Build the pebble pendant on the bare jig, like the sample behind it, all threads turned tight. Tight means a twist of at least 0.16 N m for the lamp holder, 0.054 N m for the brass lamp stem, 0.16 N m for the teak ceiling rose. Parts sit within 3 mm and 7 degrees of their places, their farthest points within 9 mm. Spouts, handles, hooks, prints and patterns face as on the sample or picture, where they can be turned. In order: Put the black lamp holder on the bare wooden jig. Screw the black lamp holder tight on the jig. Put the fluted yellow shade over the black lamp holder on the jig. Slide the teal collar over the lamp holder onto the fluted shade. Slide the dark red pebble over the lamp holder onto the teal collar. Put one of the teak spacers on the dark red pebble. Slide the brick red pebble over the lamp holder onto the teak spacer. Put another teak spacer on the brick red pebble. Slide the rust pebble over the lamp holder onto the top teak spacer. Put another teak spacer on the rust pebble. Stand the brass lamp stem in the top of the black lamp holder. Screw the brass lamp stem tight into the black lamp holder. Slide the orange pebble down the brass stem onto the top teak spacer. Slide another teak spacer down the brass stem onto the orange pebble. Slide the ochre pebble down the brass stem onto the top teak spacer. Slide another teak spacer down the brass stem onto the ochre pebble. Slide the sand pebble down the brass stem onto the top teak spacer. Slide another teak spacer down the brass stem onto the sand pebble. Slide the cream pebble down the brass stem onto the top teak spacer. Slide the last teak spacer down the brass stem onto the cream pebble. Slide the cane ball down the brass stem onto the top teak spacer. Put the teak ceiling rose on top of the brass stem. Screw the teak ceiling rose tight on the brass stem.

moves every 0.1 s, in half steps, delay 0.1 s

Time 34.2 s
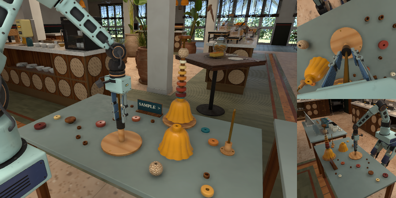C522 R469601436500600500419500558036e412472402

hold
R498506500500526500500
R498506500500548500500
R498506500500546500500
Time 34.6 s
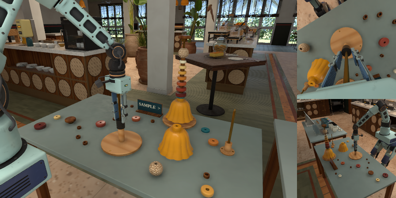C522 R469601436500600500429500571036e411473403

R498506500500536500500e481514514
R498506500500526500500e480516516
R498506500500518500500
R498506500500512500500e485514512
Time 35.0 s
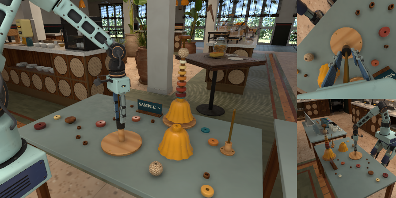C522 R469601436500600500444500583036e408475406

R498506500500508500500
Re491510509
hold
hold
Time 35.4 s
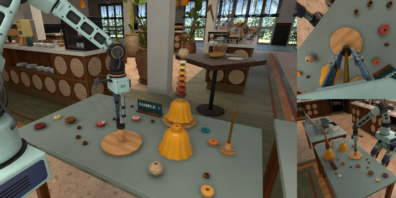C522 R469601436500600500446500584036e406477407

hold
R498506500500526502500e478522517
R496508496498548502500e439566547
R496508496498548502500e415604566
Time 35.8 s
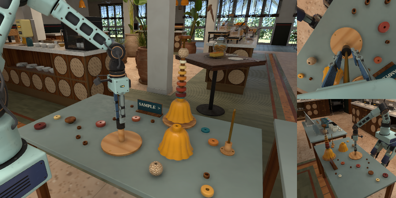C522 R469601436500600500461500592036e400483411

R496508498498536502500e413630570
R496508498498526502500e432630558
R494508501500518502500e454616541
R494508501500510500500e470582523
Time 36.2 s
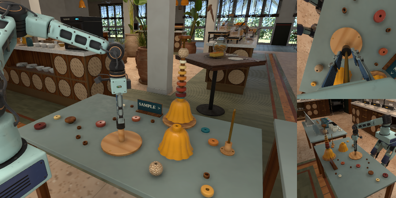C522 R469600436500600500480500598036e386507423

R494506501500506500500e481558514
Re489536507
hold
hold
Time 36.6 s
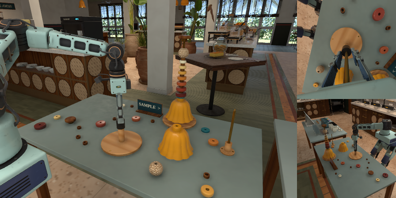C522 R469600436500600500482500598036e384515424

hold
R500500500500500500500
hold
hold
hold
R500500500500500500500
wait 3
R500500500500500500510
R500500500500500500508
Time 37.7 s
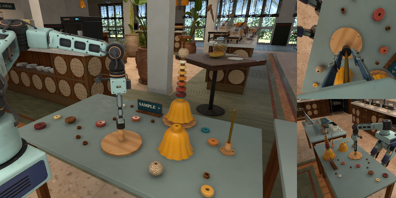C522 R469600436500600500481500598037e384514424

hold
hold
R500500502502496500507
R496504502502472500500
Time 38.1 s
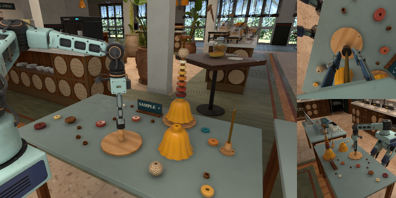C522 R469600436500600499480501598045e384515424

R494506503500440502500
R494506503500412502500e502484496
R496506504502396500500
R496506502502390500500e499478492
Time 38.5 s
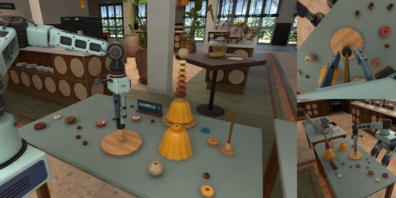C522 R469600436499600498428500570051e385510424

R498506502504390498500
R498506502504386498500e503478492
R498506502502386498500
R498506500502388498500
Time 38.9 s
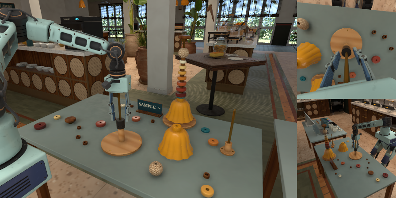C522 R469600436499600498400499495051e387505422

R498506502504390500500e509470489
R498506502502388500500
R500506500502388500500e511468487
R500508502504390500500
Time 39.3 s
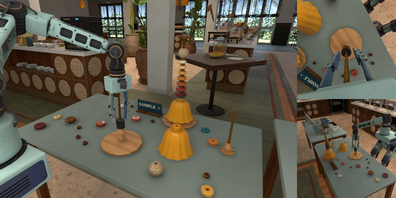C522 R469600436499600498429498429051e389500420

R500508502504390500500e515468486
R500508500502390500500e517470486
R500508500502392500500e521470486
R500508500502406502500
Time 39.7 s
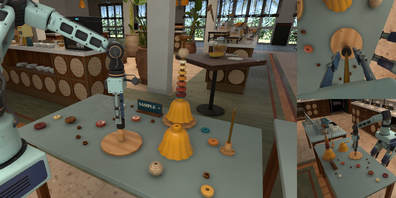C522 R469600436500600499513499401051e393491416

R500508500500428500475
R500508502500460500500
R500508502502486502500
hold
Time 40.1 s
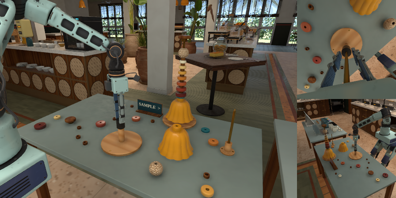C522 R469600436500600499545499411037e395488414

hold
hold
R500508502502506502500
R500508502502524502500
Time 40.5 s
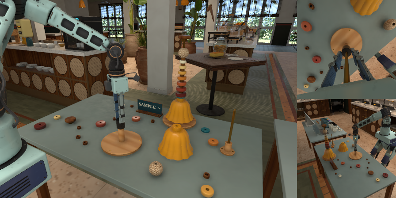C522 R469600436500600499545499411036e395487414

R500508502502540502500e491518511
R500508502502546502500
R500508502502550502500
R500508502502558502500
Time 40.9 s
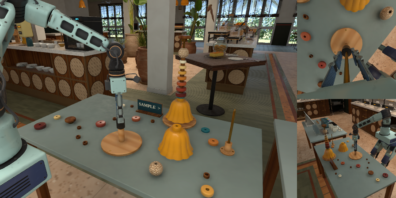C522 R469600436500600499515499401036e393491416

R500508502502560502500
R500508502502552500500e491520509
R500508502502540500500e491518509
R500508500502528500500e495512507
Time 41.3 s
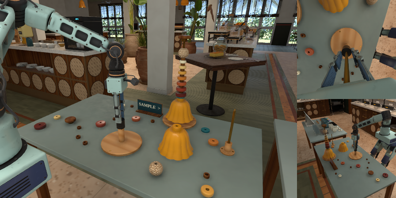C522 R469600436500600499479499402036e391494417

R500508500502518500500
R500508500502512500500
R500508500502508500500
hold
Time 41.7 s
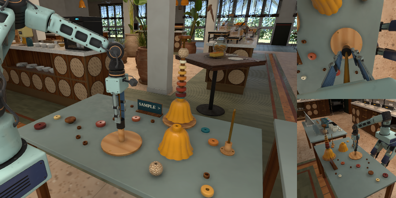C522 R469600436500600499470499405036e391495418

hold
R500508500502522500500
R500508500502542500500
R500508500502548500500
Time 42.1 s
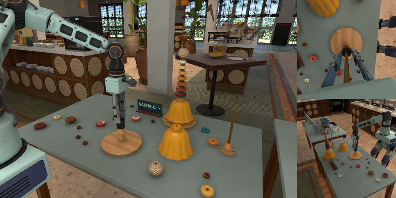C522 R469600436500600499457499410036e390496418

R500508500502550500500e491520507
R500508500502556500500e489524509
R500508500502560500500e491522509
R498508500502554500500e493518507
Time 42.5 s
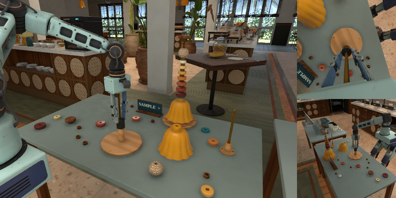C522 R469600436500600499426499433036e389500420

R498508500502542500500
R498508500502530500500
R498508500502520500500
R498508500502512500500
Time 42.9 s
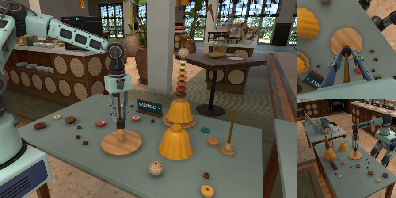C522 R469600436500600499413499451036e388501420

R498508500502508500500
hold
hold
R498508500502526500500
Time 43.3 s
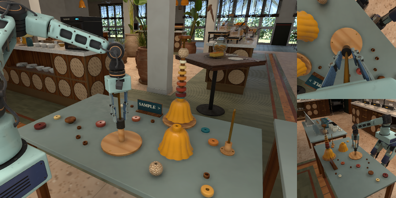C522 R469600436500600499411499454036e388501421

R498508500502554500500e491520507
R498508500502576500500e487528510
R498510500502588500500e487526508
R498510500502592500500e489526507
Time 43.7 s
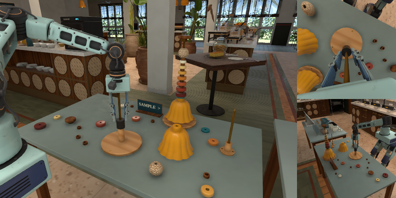C522 R469600436499600499400499501036e386506422

R498510500500592500500e489526507
R498510500500582498500e489524505
R498508500500570498500e488518503
R498508500500566498500e491522505
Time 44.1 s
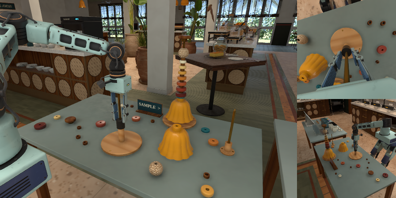C522 R469600436499600500418500558036e385509423

R498510500500562498500e491522505
R496510500500552498500e490518503
R496510500500540498500e492518503
R496510500500530500500
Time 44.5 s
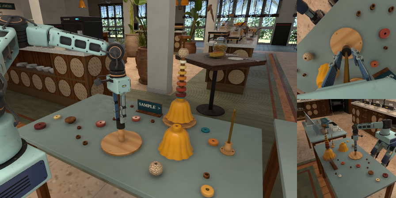C522 R469600436499600500445500584036e385512424

R496510500500520500500
R496508500500512498500
R496508500500508500500
hold
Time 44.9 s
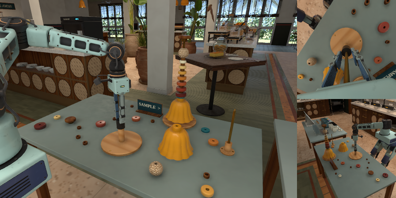C522 R469600436499600500454500589036e384513424

hold
R500500500500500500500
hold
hold
hold
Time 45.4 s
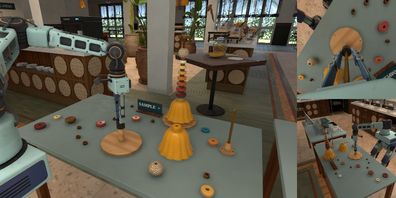C522 R469600436499600500454500589036e384513424

R500500500500500500500
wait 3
R500500500500500500510
R500500500500500500508
hold
hold
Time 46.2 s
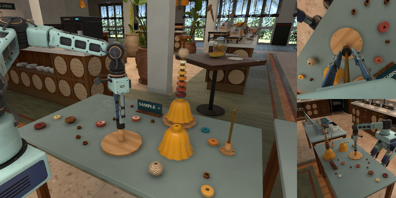C522 R469600436499600499453500588044e385513424

R500500502502502500508
R500502502502484500500
R498506502502456498500
R496508502502426500500e498490496
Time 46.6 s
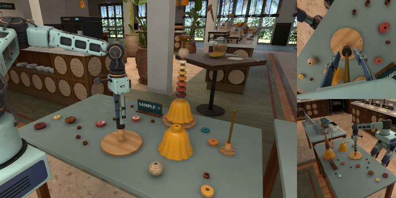C522 R469600436500600499446501584052e385511424

R496508502502402500500e501482494
R496508502502392500500e503476492
R496508502502390500500e505474491
R498508502504388500500e501472490
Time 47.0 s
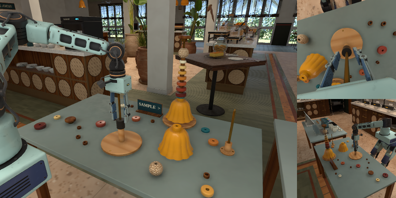C522 R469600436499600498404499528052e386507422

R498508502504386500500e505472489
R498508500502388498500e507472489
R498508500502388500500e509468487
R498508502502388500500e513468487
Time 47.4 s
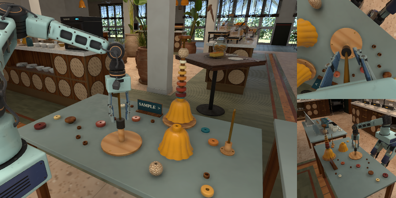C522 R469600436500600498415499448052e389500420

R500508502504388500500e513468487
R500508502504388500500e517466486
R500508500502388500500e518466484
R500508500502390500500e522466483
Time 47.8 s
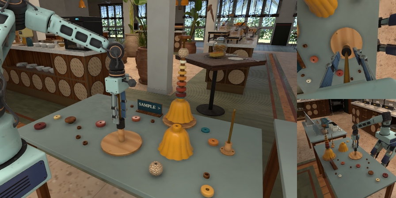C522 R469600436500600499481499402052e392493417

R500508500502390500500e524466483
R500508500502388502500e528466483
R500508502500392502500e530468482
R502510502500390500500e532468480
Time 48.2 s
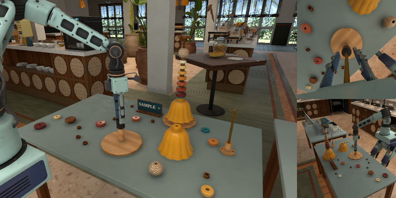C522 R469600436500600499559499419052e397486413

R500510502502388502500e534468480
R500510502500388502500e534472482
R500510502500388500500e534474482
R500510502500390500500e534476480
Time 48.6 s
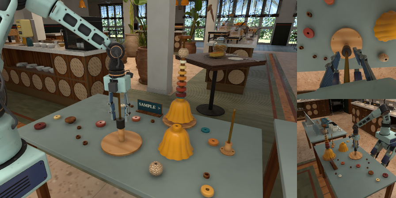C522 R469600436500600500599500489052e403478408

R500510502498390500500e536478480
R500510502498390500500e536480482
R500510502498388502500e536482482
R498510502498400500500e530488484
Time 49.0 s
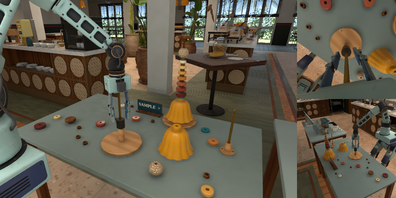C522 R469600436500600500575500566052e411473403

R500510502500416500475e525490487
R498510502498444500500
R498510500498476500500
R498510502
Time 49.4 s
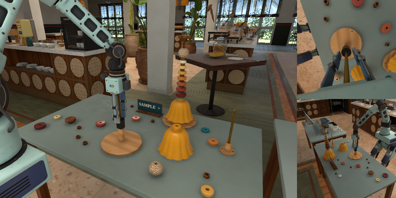C522 R469600436500600500531500595037e414471400

R498510502500500500500
hold
hold
R498510502500516500500
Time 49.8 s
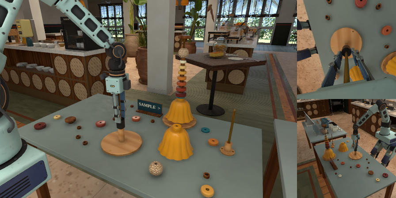C522 R469600436500600500530500595036e414471400

R498510502500540500500
R498510502500566500500
R498510502500584502500e474520523
R498510502500592502500e471524527
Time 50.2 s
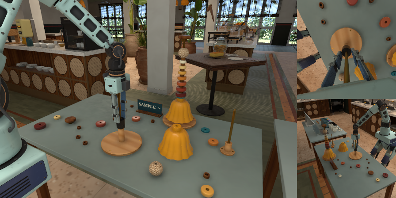C522 R469600436500600500560500580036e411473403

R498510502500594502500e473526525
R498510504500588502500e476524523
R498510504500574502500e482520520
R498510504500566502500e484520518
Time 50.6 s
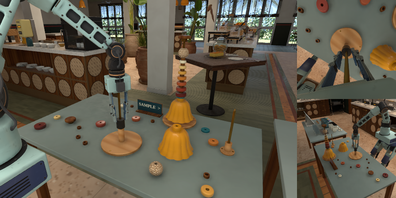C522 R469600436500600499596500528036e405477407

R500510504500564502500e486520518
R500510504502558502500e488520515
R500510504502548502500e489516513
R500510504502534502500e495512511
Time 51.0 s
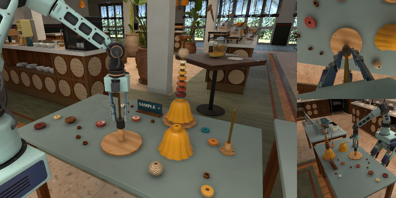C522 R469600436500600499599500485036e401480409

R500510504502524502500e499508506
R500510504502516502500e502506504
R500510504502510502500e502504504
Re504502504
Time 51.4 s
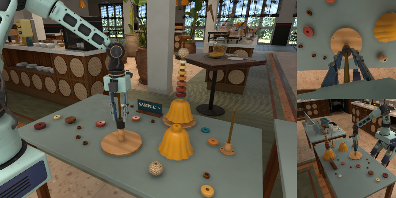C522 R469600436500600499596499472036e401481410

hold
hold
R500510504502528502500
R500510504502554502500
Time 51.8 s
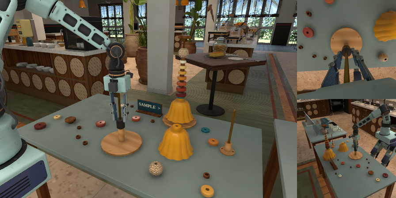C522 R469600436500600499593499463036e400482410

R500512504502574502500
R500512504502588502500e480530520
R500512504502592502500e476534523
R500512502502592500500e480532520
